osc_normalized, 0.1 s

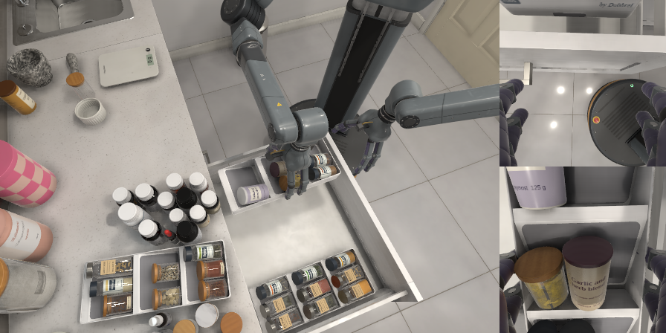R 608 -85 889, 8 -10 -99, -71 -71 1, 144, tips 22 -83 177, 22 80 176, -22 80 176, -22 -82 176. L 400 98 843, 24 -24 -94, -70 -71 0, 151, tips 22 88 176, 22 -88 176, -22 -88 176, -22 88 176. Camera 1009 -23 1755, -39 -18 -90, -42 91 0

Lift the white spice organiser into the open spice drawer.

[-0.003, -0.002, -0.123, 0.000, 0.000, 0.000, -0.71, 0.000, 0.000, 0.000, 0.000, 0.000, 0.000, 0.000, 0.000, 0.000, 0.000, 0.000, 0.000, 0.000, 0.000, 0.000, 0.000, 0.000, 0.000, -1.00, 0.000, 0.000, 0.000, 0.000, 0.000, 0.000, 0.000, 0.000, 0.000, 0.000, 0.000, 0.000]
